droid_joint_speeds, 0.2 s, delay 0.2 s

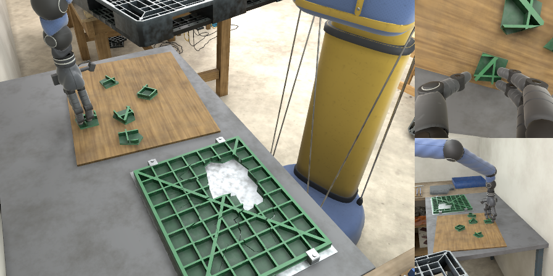R joints 87 53 -113 80 -64 2 40, 802 -527 45, 0 1 -100, 21 98 1, 54, tips 0 -39 176, 15 37 178, -15 37 178. Torso joints 872. Base. Camera 1216 430 754, -55 -52 -65, -68 73 0

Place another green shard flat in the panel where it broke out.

[-0.01, -0.01, 0.00, -0.01, 0.01, 0.00, 0.00, 0.65, 0.000, 0.000, 0.000, 0.000, 0.000, 0.000, 0.000, 0.000, 0.000, 0.000, 0.000, 0.000, 0.00]
